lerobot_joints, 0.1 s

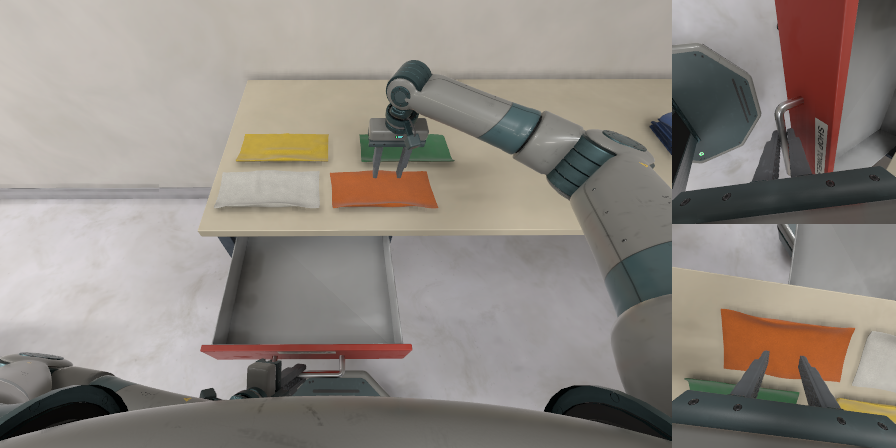R joints 72 28 -76 89 69 -92 58, 681 -141 883, 10 0 -99, 0 100 0, 54. L joints 17 43 -103 143 -20 -81 7, 211 85 701, 40 -35 -85, 90 1 43, 14. Torso joints 716. Base. Head 0 55. Camera 127 0 1430, 57 0 -82, 0 -100 0
{"right_j1.pos": 72.4, "right_j2.pos": 27.7, "right_j3.pos": -75.6, "right_j4.pos": 89.0, "right_j5.pos": 69.1, "right_j6.pos": -92.2, "right_j7.pos": 58.2, "right_grip.pos": 42, "left_j1.pos": 17.0, "left_j2.pos": 42.8, "left_j3.pos": -102.9, "left_j4.pos": 142.6, "left_j5.pos": -19.8, "left_j6.pos": -81.3, "left_j7.pos": 6.7, "left_grip.pos": 11, "t1.pos": 715.7, "forward.pos": 0.0, "left.pos": 0.0, "turn_left.pos": 0.0, "pan.pos": 0.0, "tilt.pos": 55.0}

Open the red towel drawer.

{"right_j1.pos": 72.4, "right_j2.pos": 27.7, "right_j3.pos": -75.6, "right_j4.pos": 89.1, "right_j5.pos": 69.1, "right_j6.pos": -92.2, "right_j7.pos": 58.3, "right_grip.pos": 42, "left_j1.pos": 15.9, "left_j2.pos": 42.9, "left_j3.pos": -103.6, "left_j4.pos": 143.1, "left_j5.pos": -20.9, "left_j6.pos": -82.0, "left_j7.pos": 6.3, "left_grip.pos": 6, "t1.pos": 715.8, "forward.pos": 0.0, "left.pos": 0.1, "turn_left.pos": 0.0, "pan.pos": 0.0, "tilt.pos": 55.0}
